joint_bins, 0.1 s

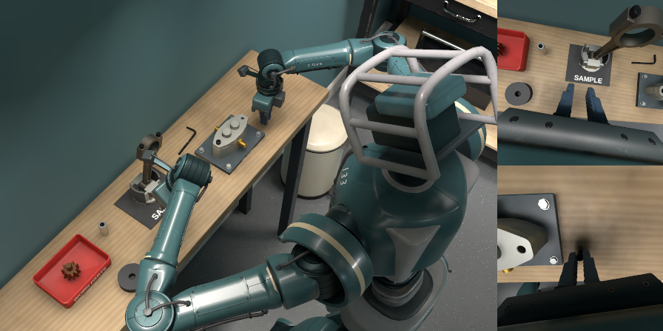R joints 77 37 -86 88 -100 86 33, 503 -177 31, -1 0 -100, 31 -95 -1, 12. L joints 75 61 -71 125 -118 86 63, 462 240 146, 47 1 -88, 3 -100 0, 22. Torso joints 427. Base. Camera -155 707 1320, 37 -46 -81, -74 -67 4

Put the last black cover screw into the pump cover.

130 128 129 129 130 130 120 0 128 128 128 128 128 128 128 51 128 128 128 128
